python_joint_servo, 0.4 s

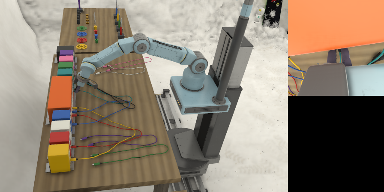R joints -3 63 -1 58 -12 40 -6, 816 32 54, 42 0 -91, 0 -100 0, 11. Torso joints 539. Base. Camera 721 1466 1138, -18 -77 -62, -98 17 7
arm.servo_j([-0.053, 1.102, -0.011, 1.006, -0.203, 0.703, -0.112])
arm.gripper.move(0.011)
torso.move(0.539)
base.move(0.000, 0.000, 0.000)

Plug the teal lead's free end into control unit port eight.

arm.servo_j([-0.051, 1.129, -0.010, 0.946, -0.210, 0.732, -0.127])
arm.gripper.move(0.000)
